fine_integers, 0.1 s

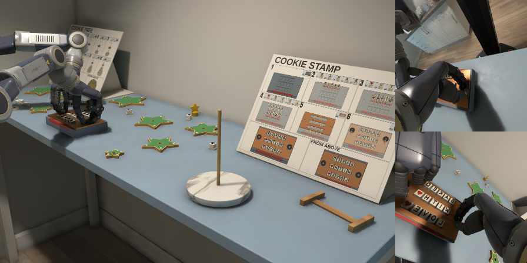R 448 -136 49, -1 1 -100, 100 3 -1, 18, tips 15 29 124, 24 63 125, 6 63 125, -10 42 56, -22 41 51. L 445 25 48, 0 -1 -100, 85 52 0, 18, tips 17 -29 124, 24 -62 125, 6 -63 125, -10 -42 56, -22 -42 51. Base. Camera -175 -1306 473, 64 68 -34, 73 -69 0
44825,-13585,4853,-21760,-22489,-24,1847,1455,2936,12422,2363,6301,12529,580,6264,12500,-1035,4189,5614,-2174,4119,5144,44467,2483,4847,15342,27364,-75,1834,1706,-2947,12425,2415,-6222,12518,649,-6340,12525,-1016,-4246,5603,-2177,-4186,5131,0,0,0

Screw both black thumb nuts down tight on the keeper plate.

44956,-13444,4906,-24911,-19077,-41,368,1796,4084,12101,2278,5841,12412,647,5784,12280,-1057,4214,5581,-2131,4117,5142,44551,2318,4776,19228,24808,-93,339,1363,-4037,12117,2335,-5807,12405,600,-5957,12322,-1058,-4212,5639,-2137,-4185,5125,-7,-1,0
